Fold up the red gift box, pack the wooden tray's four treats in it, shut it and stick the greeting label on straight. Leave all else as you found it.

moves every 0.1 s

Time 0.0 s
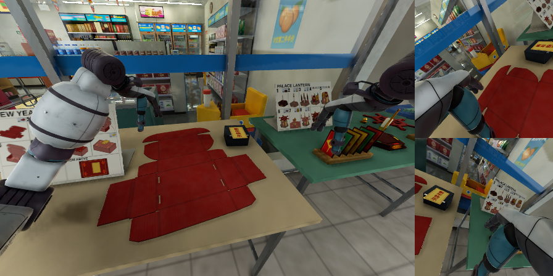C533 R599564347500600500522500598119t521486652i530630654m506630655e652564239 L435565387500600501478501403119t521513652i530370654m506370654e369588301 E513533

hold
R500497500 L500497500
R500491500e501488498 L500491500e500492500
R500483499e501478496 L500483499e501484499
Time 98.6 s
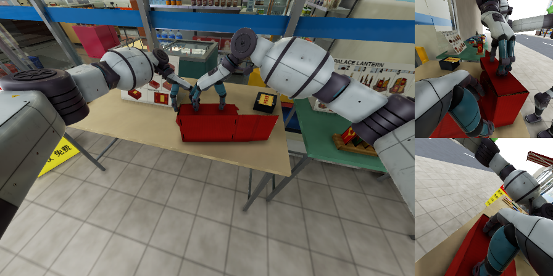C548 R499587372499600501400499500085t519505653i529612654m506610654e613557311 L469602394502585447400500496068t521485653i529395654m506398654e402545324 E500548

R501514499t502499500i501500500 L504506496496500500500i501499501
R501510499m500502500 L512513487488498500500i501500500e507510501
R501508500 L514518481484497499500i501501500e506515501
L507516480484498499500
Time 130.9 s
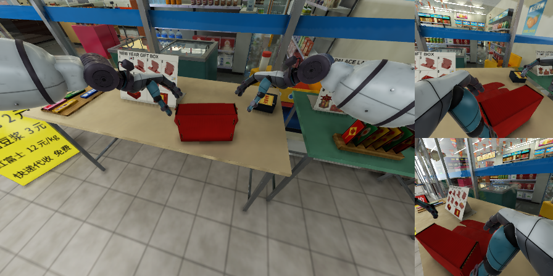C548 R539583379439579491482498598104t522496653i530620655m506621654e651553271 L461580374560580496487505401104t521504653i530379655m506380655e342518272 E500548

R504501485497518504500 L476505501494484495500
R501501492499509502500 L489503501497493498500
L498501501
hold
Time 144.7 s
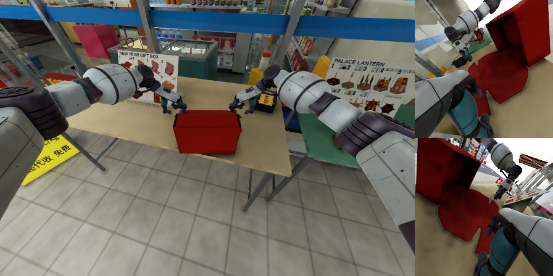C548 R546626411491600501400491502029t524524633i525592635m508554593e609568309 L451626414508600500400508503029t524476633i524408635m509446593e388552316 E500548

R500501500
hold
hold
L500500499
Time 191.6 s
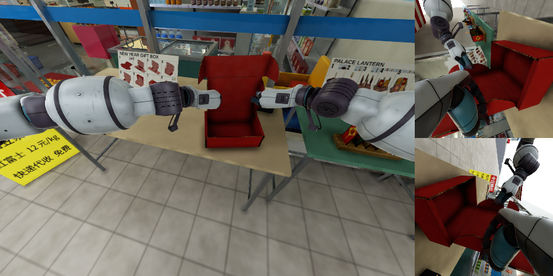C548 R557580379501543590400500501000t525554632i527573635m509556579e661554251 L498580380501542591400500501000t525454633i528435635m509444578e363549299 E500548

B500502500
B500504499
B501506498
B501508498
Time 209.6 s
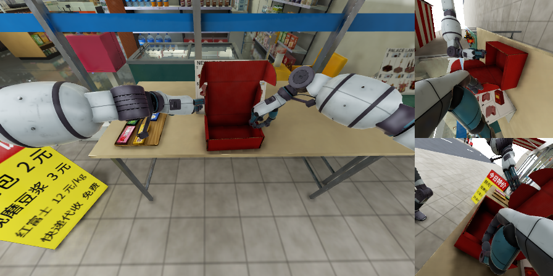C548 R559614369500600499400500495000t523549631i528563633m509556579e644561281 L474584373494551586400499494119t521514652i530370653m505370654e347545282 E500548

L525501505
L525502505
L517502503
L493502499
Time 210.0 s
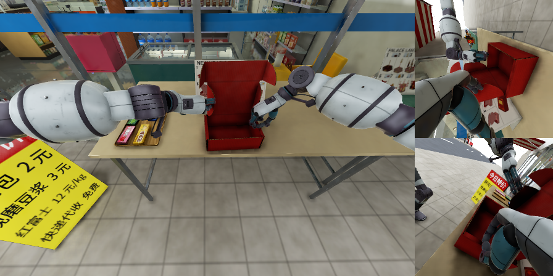C548 R559615368500600499400500495000t523549631i528563633m509556579e644561281 L483584374494550586400499494119t521514652i530370653m506370654e354547290 E500548

L469501495m501500500
L459501492e471491463
L464501493e476490467
L480502498
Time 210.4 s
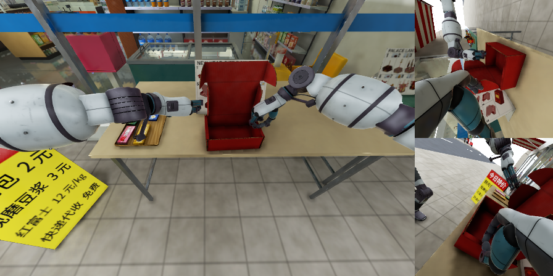C548 R560615369500600500400500495000t523549631i528563633m509556579e644561281 L469584371494550586400500494119t521514652i530370653m506370654e344545277 E500548

Lm499500500
hold
hold
hold
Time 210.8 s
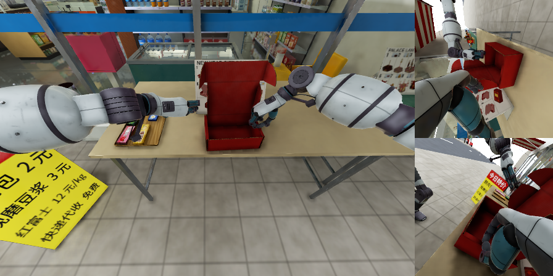C548 R559615369500600499400499495000t523549631i528563633m509556579e644561281 L468584371494550586400499494119t521514652i530370653m506370654e343544276 E500548

R502498503 L484503503492501500500t500495501i500501500m500501500
R504486504 L468505505485501500500t500491501i500504501m500504500
R506476494t503509498i501493500m500499502 L460504505483501499500t500489501i500507501m500508500
R510472479t500488513i497511511m500498505e515485484 L461504503483501499500t500489500i500509500m500510500
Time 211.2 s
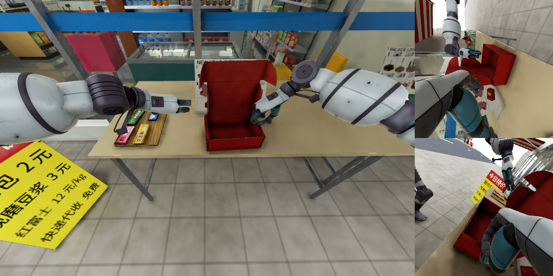C548 R561609367500600499400500495000t523549633i528563634m509556579e645559279 L457586371495564577400498495110t521505653i530375654m505374654e339536269 E500548

R516473474501504503500t499470518i494532517m500497509 L462504503483501499500t500490500i500510500m500511500
R522475479501512508500t499467515i494538514m500501509 L461505504482501500500t500490500i500510500m500510500e496495491
R528479486501518512500t499475507m500501508 L460506505480502500500t500492500i500510500m500510500
R532481491502520514500i499511502m500501505 L458506505479502499500t500492500i500510500m500511500
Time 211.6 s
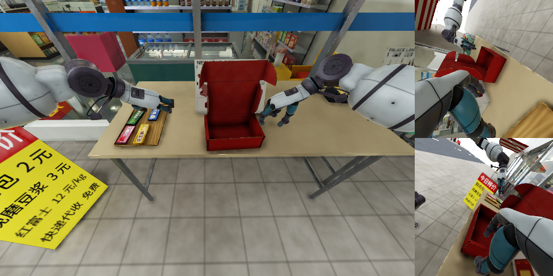C548 R567599359493600501400493507035t522520651i522597652m509554589e656553263 L442588372497579561400498498087t521494653i530387655m506386654e336533264 E500548

R534481493503521515500 L457506505480502499500t500494500i500505500m500511500
R535481493503521515500t499498500 L457508505480502500500t500496500i500506500m500505500
R530485495502518512500t498499500 L458511505479501500500t500499500i500502500m501500500
R517493498501510507500t500499500 L461516506479501500500t500491500i500507500m500502500e509500517
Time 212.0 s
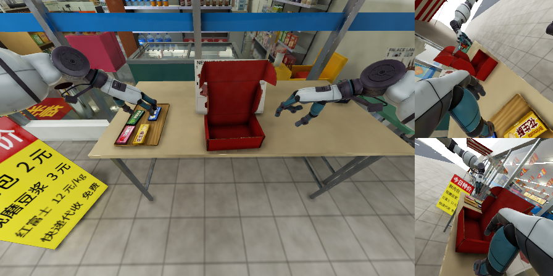C548 R582590356474596511412471538046t521513652i522603653m509555593e665548242 L422592373500594533400500502070t522487653i530396654m506396654e337534266 E500548

R505499501 L466524506479501501500t500499500i500502500m500502500e511501520
Rt501500500 L476533507480502501500t500494500i500505500m500503500e515506527
Re500500500 L486542504482502501500t500503500i500499500m500501500e516512528
L494542502488501501500t500503500e513513520
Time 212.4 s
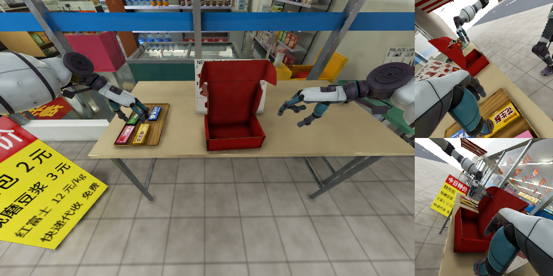C548 R583590356472595512414469540046t522512652i522603653m509555593e665547240 L412603374501600508400501504062t522482653i530400655m506399654e343537275 E500548

R501498499 L499536500494500501500m500499500e509511513
L500522499
hold
hold
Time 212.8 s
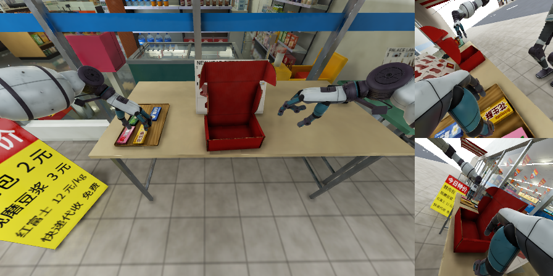C548 R583590356472595512414469540046t522512652i522603653m509555593e665547240 L411616374500600500400500505067t521486653i530398654m506398654e345541279 E500548

hold
hold
hold
L500499499
hold
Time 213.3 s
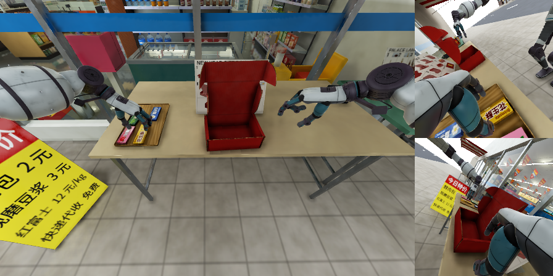C548 R583590356472595512414469540046t522512652i522603653m509555593e665547240 L411615374500600500400500505067t521486653i530398654m506398654e345541278 E500548

L500499499
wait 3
Rt500498501i500503501m500500503
Rt500491502i502511502m499504521
Rt500485502i505516502m497527549
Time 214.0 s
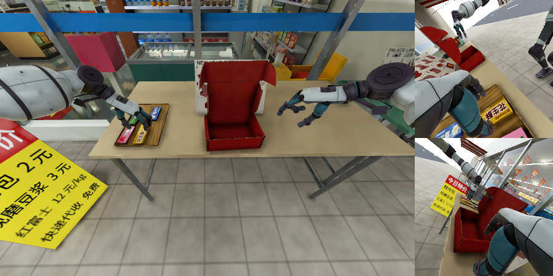C548 R583590356472595512414469540052t522509653i522608654m509554600e665547240 L411615374500600500400500505067t521486653i530398654m506398654e345541278 E500548

Rt500482500i507520499m497557554
Rt500484498i506512499m498568535
Rt500489498i504507499m500548511
Ri502504500m500523501
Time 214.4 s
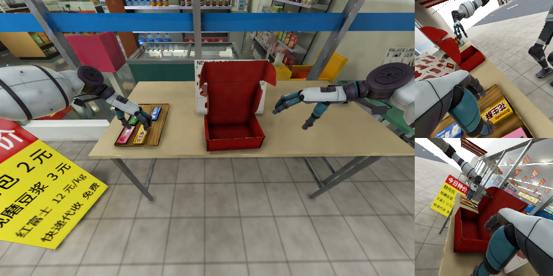C548 R583590356472595512414469540117t521488652i530627654m505623655e665547240 L411615374500600500400500505067t521486653i530398654m506398654e345541278 E500548

hold
Ri500501500
L500503500
L499518500500497500500
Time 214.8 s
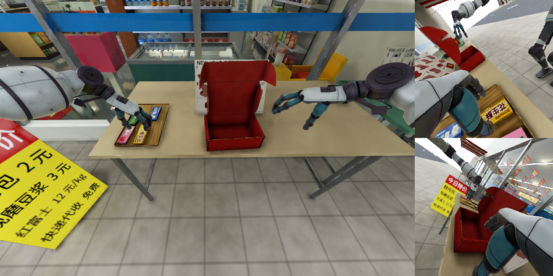C548 R583590356472595512414469540119t521486652i530629654m505630655e665547240 L411616374500600500400500505067t521486653i530398654m506398654e345541278 E500548

L497532500500494500500
L497529500500495500500e500508500
L498518500
L500510500
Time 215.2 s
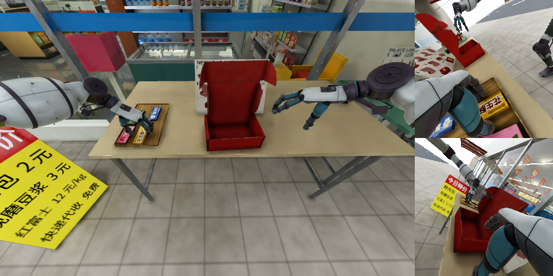C548 R583590356472595512414469540119t521486652i530629654m505630655e665547240 L410626374500600500400500499067t521486653i530398654m506398654e345544278 E500548

L501508500t500498500i500502500m500502500
L500504500t500494500i500505500m500505500
L500502500t500491500i500509500m500508500
Lt500489500i500510500m500510500
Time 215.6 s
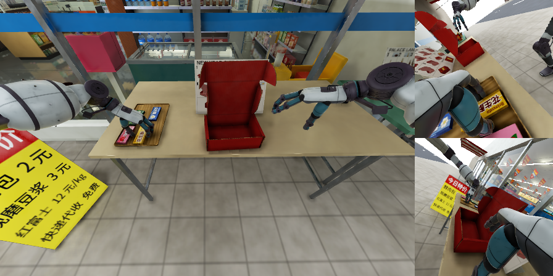C548 R583590356472595512414469540119t521486652i530629654m505630655e665547240 L410628374500600500400500499061t521482653i530402655m506401654e345545278 E500548

Lt500489500i500511500m500511500
Lt500499500i500501500m500501500
Lt500495499i500502499m500500499
Lt501490498i500505499m500501499
L500501500
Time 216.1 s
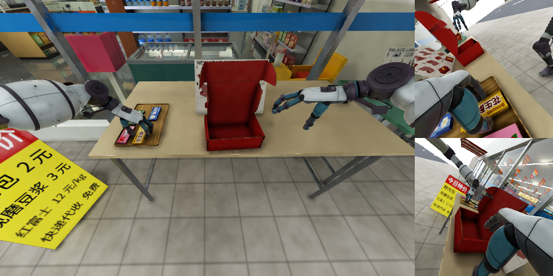C548 R583590356472595512414469540119t521486652i530629654m505630655e665547240 L410628374500600500400500499047t521476653i530409654m506408654e345545278 E500548

L500495500t501489498i499508499m500505499
L500485500
L500470500
L500458500500499500500i500508499e496483496
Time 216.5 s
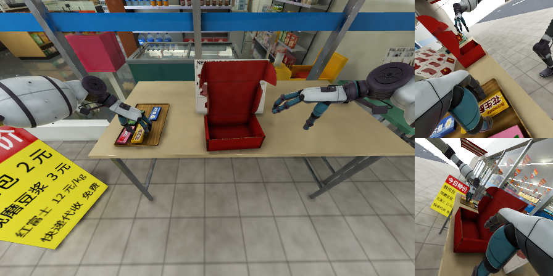C548 R583590356472595512414469540119t521486652i530629654m505630655e665547239 L410622374500600500400500499046t522475653i529409654m506409654e344543277 E500548

L502450499500495500500e494479492
L508449497500490500500e492480488
L523461491500483500500e490485484
L539478485499476500500e490489483
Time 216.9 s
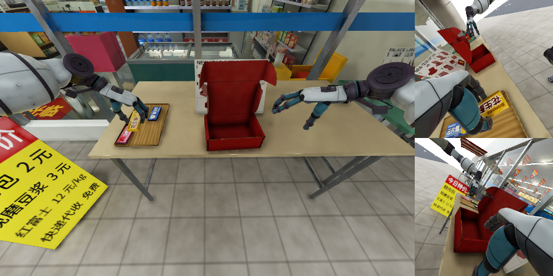C548 R583590356472595512414469540119t521486652i530629654m505630655e665547240 L415602372500600500401500483046t522475653i530410655m506409654e341534272 E500548

L547490483500474500500e493490487
L548495483501474499500e495488490
L545499482500476499500
L542500483500478499500
